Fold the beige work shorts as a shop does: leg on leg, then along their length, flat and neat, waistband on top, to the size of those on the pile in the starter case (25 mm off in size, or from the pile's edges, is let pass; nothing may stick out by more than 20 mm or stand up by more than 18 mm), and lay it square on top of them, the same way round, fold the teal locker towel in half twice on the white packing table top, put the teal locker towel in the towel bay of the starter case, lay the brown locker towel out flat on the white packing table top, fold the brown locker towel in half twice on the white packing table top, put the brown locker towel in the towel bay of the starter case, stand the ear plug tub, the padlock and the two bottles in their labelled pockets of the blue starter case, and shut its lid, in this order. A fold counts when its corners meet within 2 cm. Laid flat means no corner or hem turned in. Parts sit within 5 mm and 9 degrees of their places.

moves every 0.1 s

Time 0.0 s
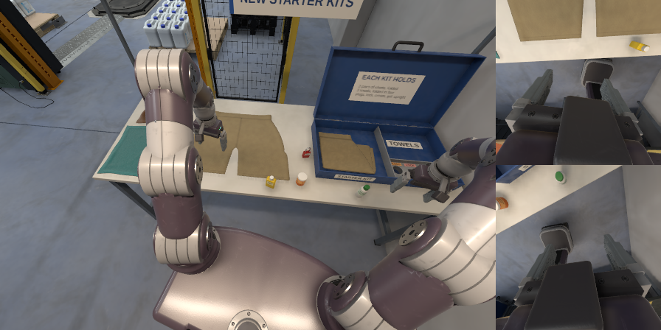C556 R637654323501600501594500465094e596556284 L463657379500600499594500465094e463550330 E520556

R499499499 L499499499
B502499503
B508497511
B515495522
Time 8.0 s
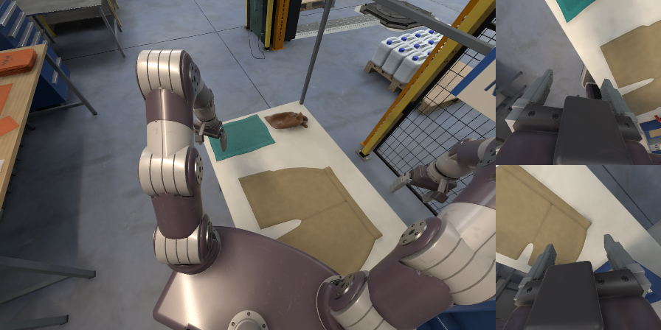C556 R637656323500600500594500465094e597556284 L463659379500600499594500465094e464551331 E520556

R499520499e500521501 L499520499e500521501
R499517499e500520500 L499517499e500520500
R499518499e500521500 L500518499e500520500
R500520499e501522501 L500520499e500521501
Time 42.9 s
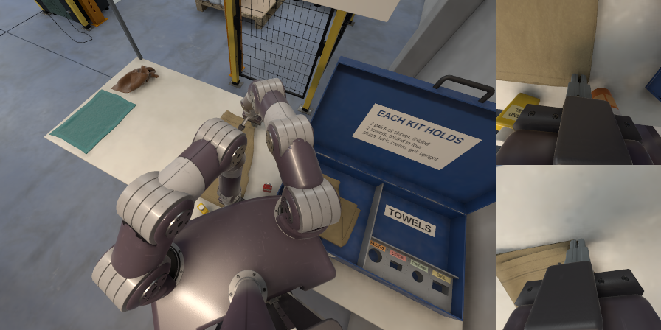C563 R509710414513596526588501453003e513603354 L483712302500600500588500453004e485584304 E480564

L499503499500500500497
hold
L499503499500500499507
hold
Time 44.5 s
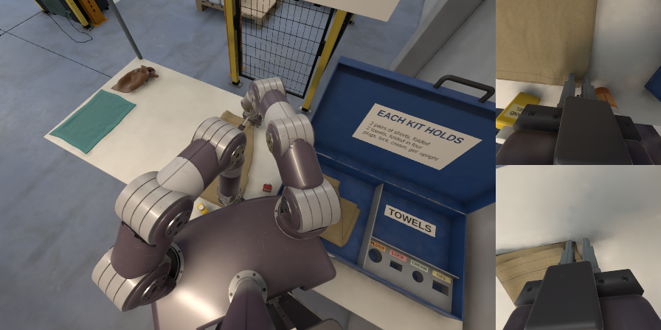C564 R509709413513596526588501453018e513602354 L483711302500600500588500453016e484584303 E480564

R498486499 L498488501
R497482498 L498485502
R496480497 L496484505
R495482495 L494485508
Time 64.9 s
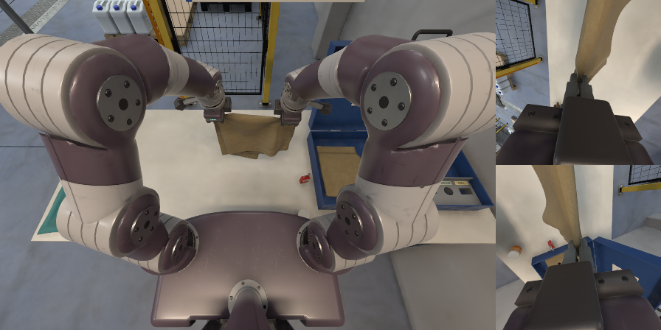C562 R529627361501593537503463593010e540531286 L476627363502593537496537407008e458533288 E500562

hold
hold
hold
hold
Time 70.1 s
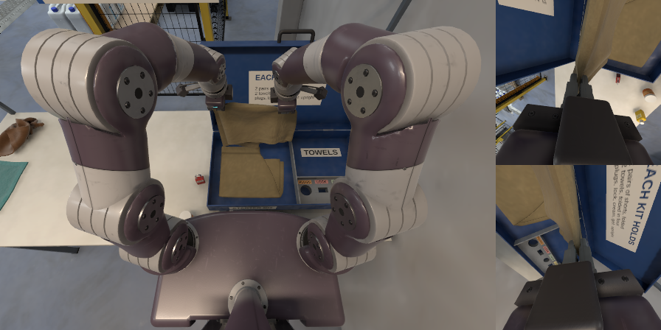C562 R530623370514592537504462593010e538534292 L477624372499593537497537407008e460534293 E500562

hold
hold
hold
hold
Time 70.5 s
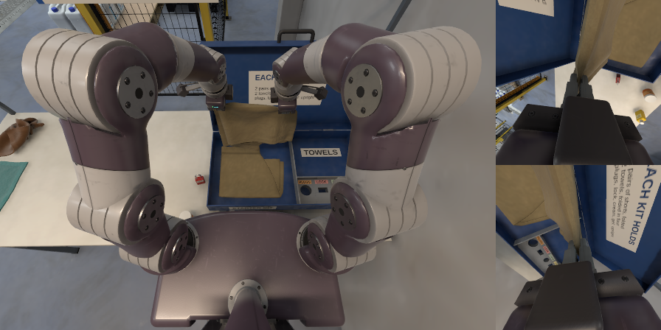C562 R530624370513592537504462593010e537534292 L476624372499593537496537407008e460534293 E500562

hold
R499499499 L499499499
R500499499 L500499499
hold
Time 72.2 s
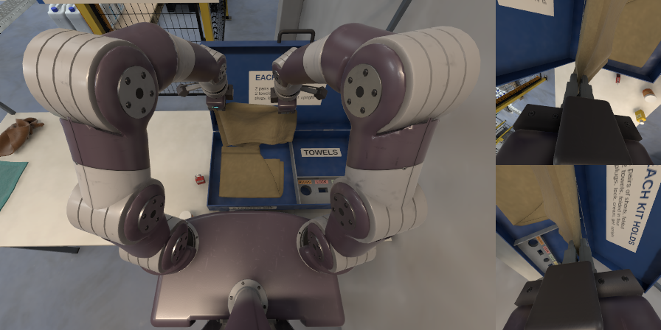C562 R530624370514592537504462593010e538534292 L477624372499593537497537407008e460534293 E500562

hold
hold
hold
R498504515500497500500 L498504507500497500500
R497510531500494500500 L497510515500494500500
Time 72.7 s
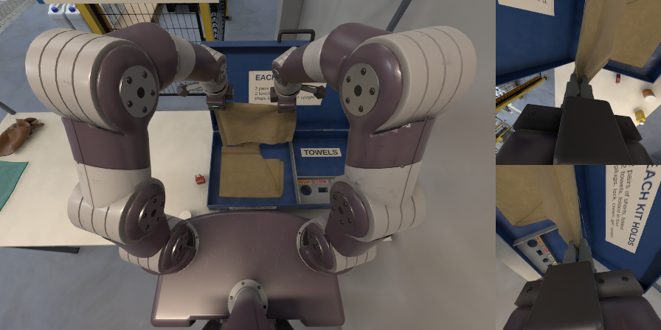C562 R530624373513592537502463593010e537535295 L476625374498593537498537407008e460535295 E500562

R496513537501493500500 L496513518501493500500
R496513535501493500500 L497513517501493500500
R497512529501493500500 L498512513501493500500
R498511524502493500500 L498511510501493500500
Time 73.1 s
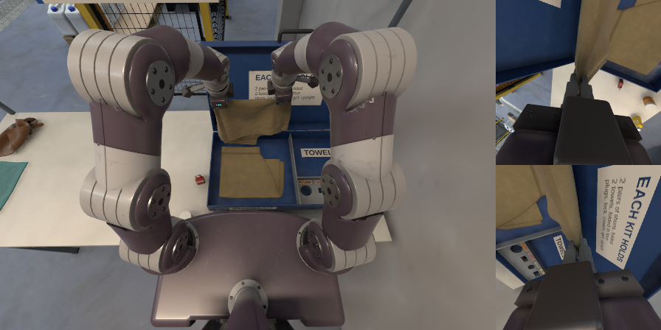C562 R528631387509592537492464593010e536542307 L475632380494593537508537407008e462540302 E500562

R498512520502493500500 L498512509501494500500
R498513518501493500500 L498513508501494500500
R498514514501494500500 L499514505500493500500
R499514509501494500500 L499514503500493500500
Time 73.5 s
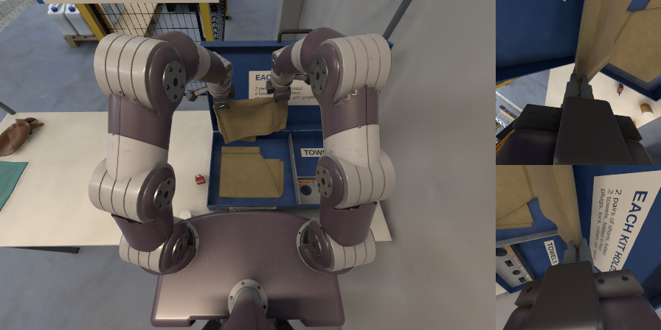C562 R527637396505592538483463591010e535548315 L475638385491593536517537409008e464544308 E500562

R500514505501496500500 L499515501
R501515502501498500500 L500515499501498501500
R500516500 L500516499
R500516499500499499500 L500516499
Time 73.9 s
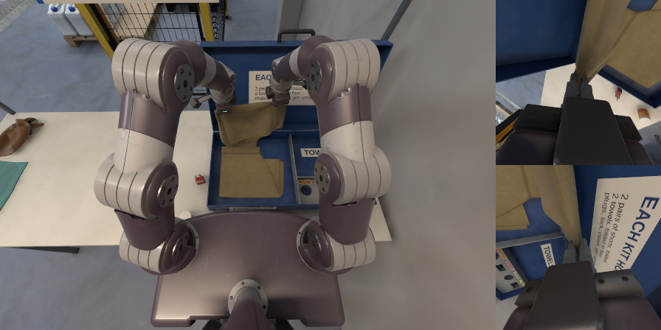C562 R527644398503592539480462590010e535551319 L475645385489593536521537410008e466548312 E500562

R500514498500500499500 L499514498
R500511496501502500500 L499511496500501500500
R501508488501503500500 L499508493500503500500
R502506481500504500500 L499506489501505500500
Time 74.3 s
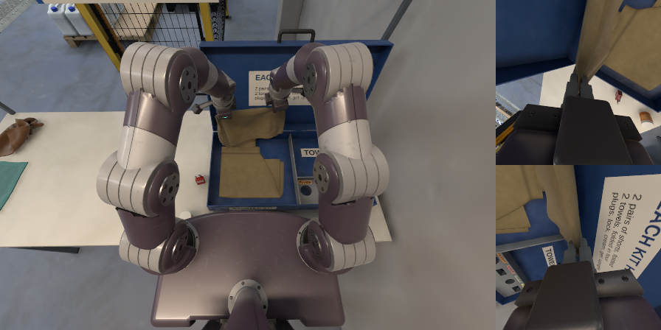C562 R527650395505592539481462591010e535553319 L474651384490593536519537409008e466550313 E500562

R502506478500505500500 L499506488501505500500
R501507478500505500500 L499508488500504500500
R501510480501505500500 L499510490501505500500
R501512482502505499500 L499512492502505500500
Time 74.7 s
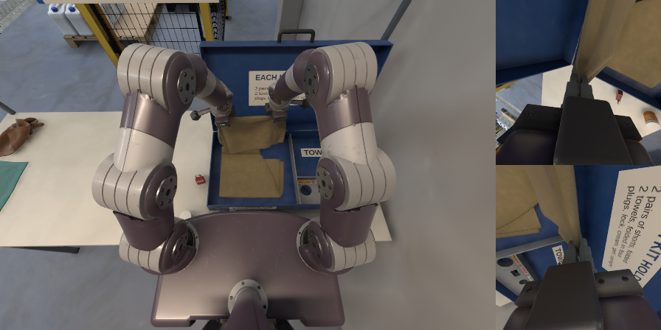C562 R528654387507592540488461591010e534551317 L474655380493592538512538408008e465550313 E500562

R501512482502505499500 L499513492502505501500
R501512483502505500500 L499512492502505501500
R501512485501505500500 L499511492502504500500
R501511487501504500500 L499510493502503500500
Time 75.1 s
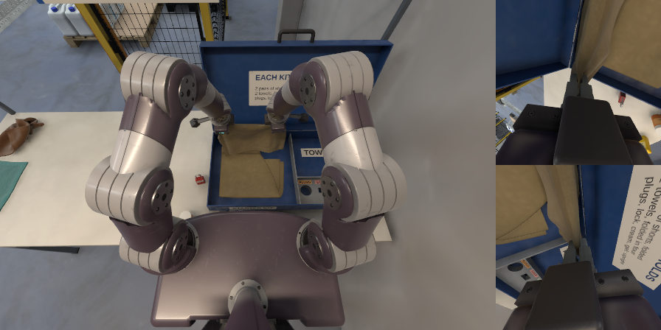C562 R528660380510591541495459591010e533554314 L474661377496591541505541409008e465553312 E500562

R501510489502503500500 L499511494501503501500
R501509490 L500509495501503501500
R501505493501502499500 L500505496
hold
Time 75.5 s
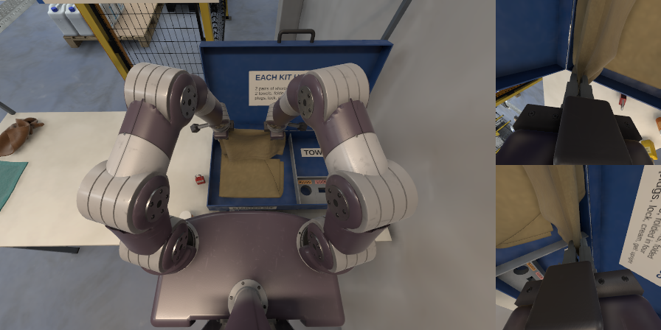C562 R528664377511590543498457590010e532557311 L474665376497591542502542409008e465556311 E500562

R501499499
R501499500500500500500
hold
hold
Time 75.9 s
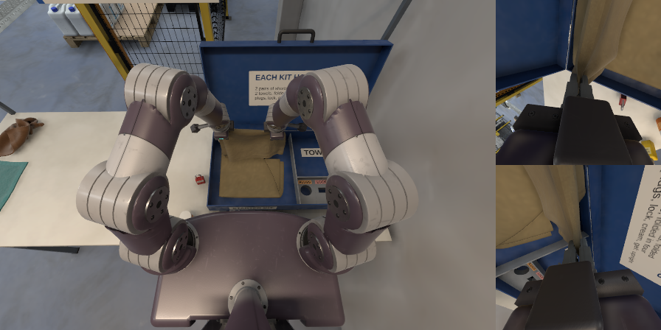C562 R528664376511590543498457590010e532557311 L474665376497591542502542409008e465556311 E500562

hold
hold
hold
hold
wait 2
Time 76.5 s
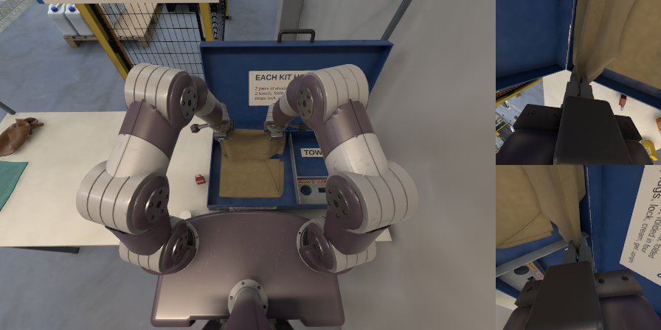C562 R528664376511590543498457590010e532557311 L474665376497591542502542409008e465556311 E500562

R501499498 L499499497
R501500492 L499501491501500500500
R501501485501501500500 L499503485501501500500
R501503481 L499503482501501500500
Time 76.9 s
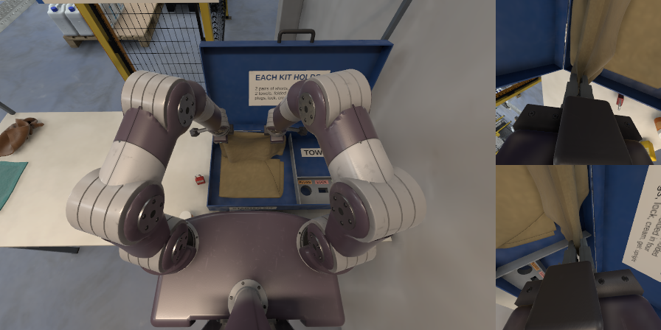C562 R528665372511589543499457590010e532557308 L474666371498590543501543410008e464557308 E500562

R501504481501501499500 L500504481501501501500
R501505482 L500506483501501501500
R501506483500501500500 L499507484
R501507483501502500500 L499508484501500500500
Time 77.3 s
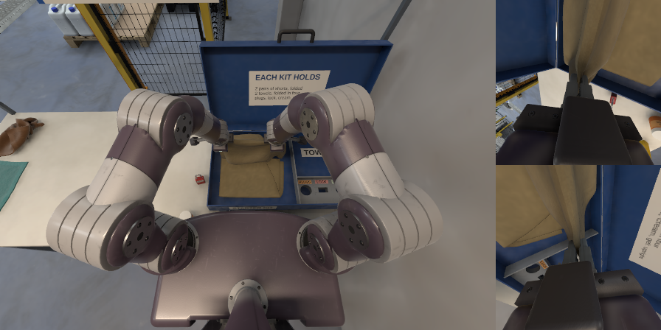C562 R528668365512589544500456590009e533559303 L474669365498590544500544410008e463560302 E500562

R501507483 L500508484
R501508482 L500508483501501500500
R501509483 L499509484
R501509484501501499500 L499510485
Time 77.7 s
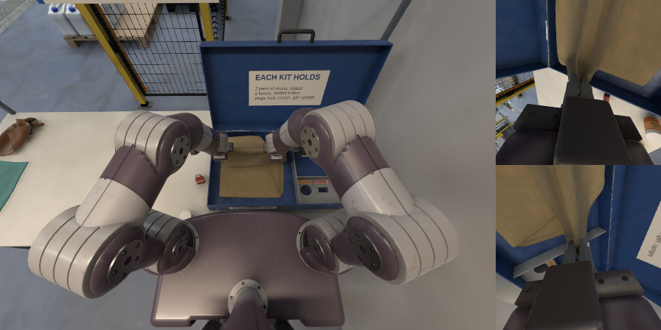C562 R528672358512589545501455589009e533562298 L474673358498589545499545411008e462564295 E500562

R501510485e500505494 L500510485501500501500e499509490
R501511485e498502501 L500511486e499509491
R501511485501500500500e498501503 L499511487501500500500e499508493
R501511486e498501502 L499511487501500500500e501506497
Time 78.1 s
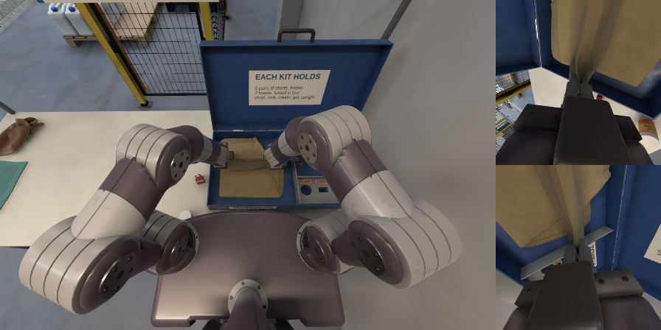C562 R528677352513588546501454589009e532564296 L474678353498589546499546411008e461568291 E500562

R501512486 L500512486e503504501
R501513487501501500500e499506498 L500513486501500500500e504504504
R501512487e498504501 L500513487502500500500e505504505
R501512487501500500500e498503503 L500512488e505505506
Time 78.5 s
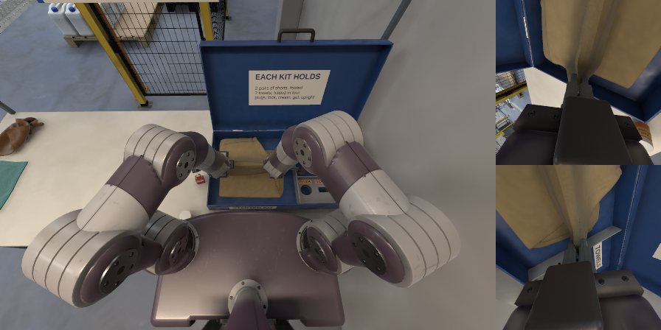C562 R528682347513588547502453588009e531567296 L474684347498588548499548412008e463570292 E500562

R501513487502500499500 L500513488501500500500e506506506
R500514487e497507498 L500513488502500500500e506507506
R501513487502500500500 L500513488
R501513488 L500513488502500500500e506508506
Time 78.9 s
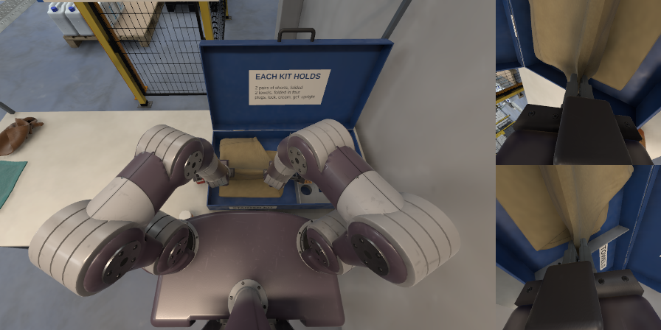C562 R528688342513586549501450587009e529571296 L474689342498587549499549413008e466572294 E500562

R500513488501500500500 L500513488
R501513488e495511503 L500513488e508509508
R501513488e493510507 L500513488e509509510
R501514488e492511506 L500513489e508510509
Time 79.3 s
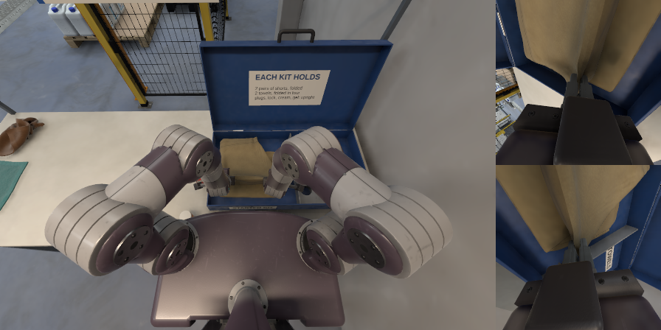C562 R528695337513586549501450587009e527577296 L474696337498587550499550413008e469577298 E500562

R501514487e492512505 L500513488e508511507
R501512487e491511505 L500513487e509511507
R501512486e491511505 L500512487e509511507
R500512486e490511504 L500511487e510511507
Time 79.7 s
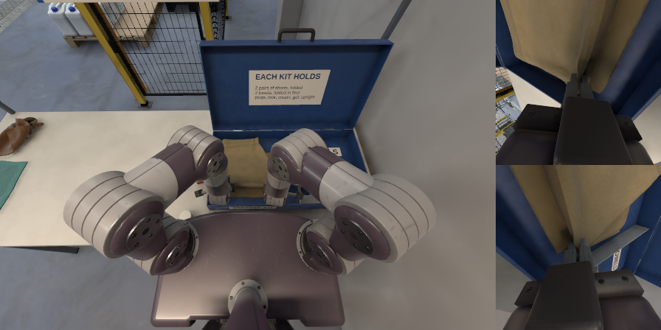C562 R528700331513586549501450587009e523581298 L474701332498586550499550413008e473581301 E500562

R500510487e490510504 L500510487e510511506
R501506491 L500506491
hold
hold
hold
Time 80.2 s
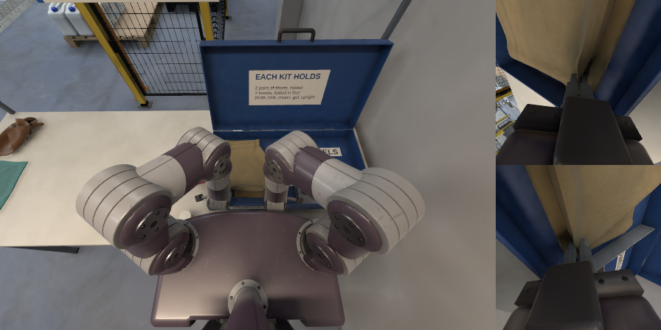C562 R528703329513586549501450587009e521584299 L474703330498586550499550414008e476584302 E500562

L500500499
R500499498 L500500498
R500500496499500500500 L499501496498501500500
R500500494497500500500e496498504 L499501494496501500500e500498505
R499501492495501500500e495497507 L499501493496500500500
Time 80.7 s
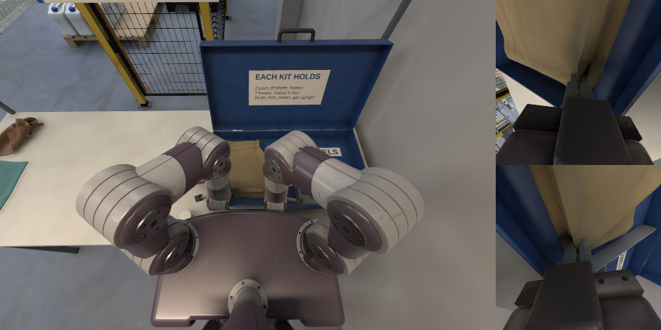C562 R528704327513587548501452588009e520584300 L474704328499588548498548412008e476584303 E500562

R499502491495501500500 L499502493495500500500
R500501491495500500500 L499502492495500500500
R500500492495500500500 L499501492495500501500
R500501493496501500500 L499501493496501501500
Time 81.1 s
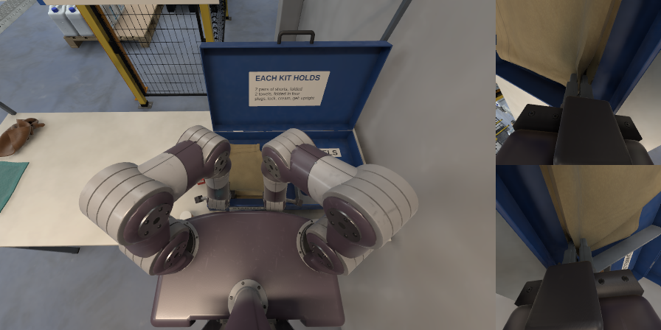C562 R528705324513590542502458591010e519584300 L474706326499590543498543410008e476584303 E500562

R500501495497501500500 L499501495497501500500
R500500497 L499501496498500500500
hold
hold
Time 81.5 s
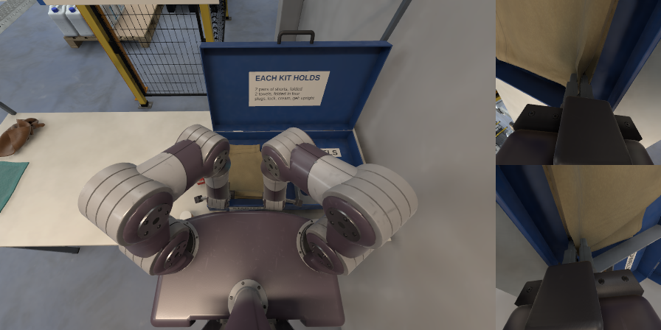C562 R527706323513591539503460592010e519584301 L474706325499592540498540408008e476584303 E500562

R500499500500500500510 L499501499499500500510
R500499501500500500512 L499501500499500500513
hold
R500499501 L500498501
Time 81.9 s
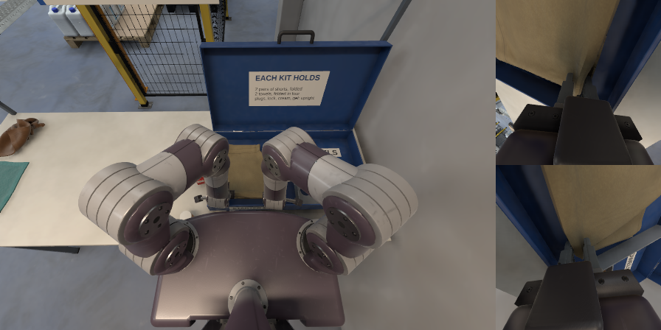C562 R528706324513591539503461592022e519584301 L473707325499592539498539408021e476584304 E500562

R500497500 L500497500
R500495499 L500495499500500500503
R500492498 L500492498
R500490497500500500503 L500489497
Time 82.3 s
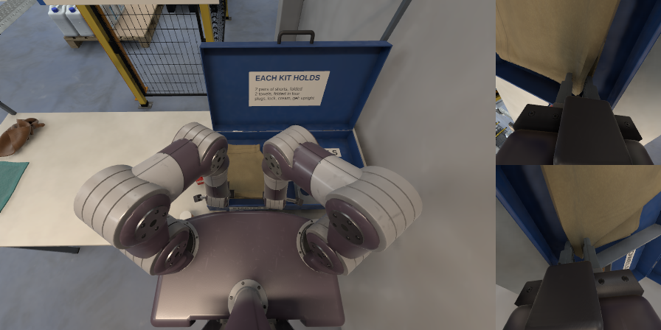C562 R527703323513591539503461592022e520582301 L473704325499592539498539408024e475582303 E500562

R500488497 L500488497
R500488497 L500488497
R500487497 L501487497
R500486497 L500486497
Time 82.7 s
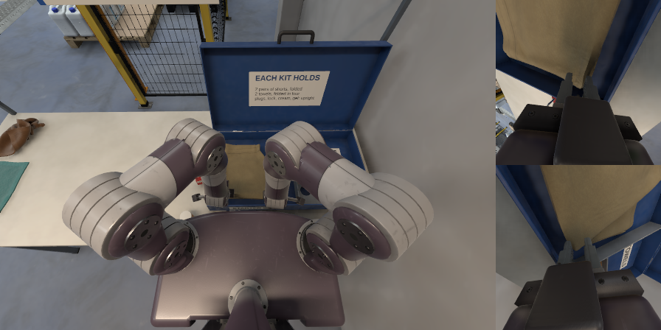C562 R527698322513591539503461592025e520577299 L473698323499592539498539408024e475577301 E500562

R500485496 L500484496
R500486496 L500484496
R500492498 L500491497
hold
